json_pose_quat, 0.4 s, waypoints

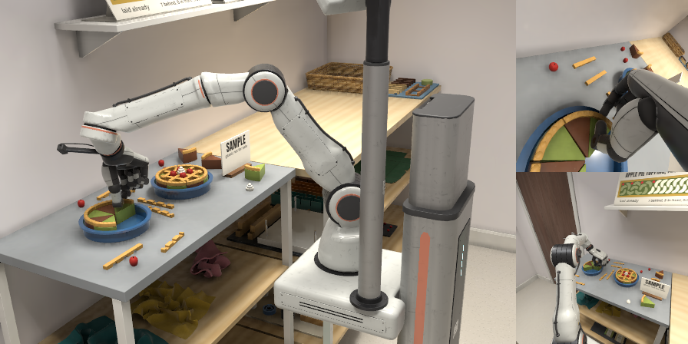R 648 192 898, -5 0 -100, 41 -91 -2, 2, tips 24 49 154, 26 80 157, 9 64 89, -15 61 80, -31 59 73. Base. Camera -468 1327 1564, 48 -80 -35, -86 -50 -4
{"arm": {"position": [0.648, 0.192, 0.898], "rotation": [0.007, -0.977, -0.212, 0.022], "gripper": 0.002, "thumb": [0.024, 0.049, 0.154], "index": [0.026, 0.080, 0.157], "middle": [0.009, 0.064, 0.089], "ring": [-0.015, 0.061, 0.080], "little": [-0.031, 0.059, 0.073]}, "base": [0.000, 0.000, 0.000]}

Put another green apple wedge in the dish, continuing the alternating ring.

{"arm": {"position": [0.648, 0.192, 0.897], "gripper": 0.010, "thumb": [0.024, 0.042, 0.154], "index": [0.025, 0.087, 0.157], "middle": [0.009, 0.064, 0.090], "little": [-0.031, 0.059, 0.074]}}
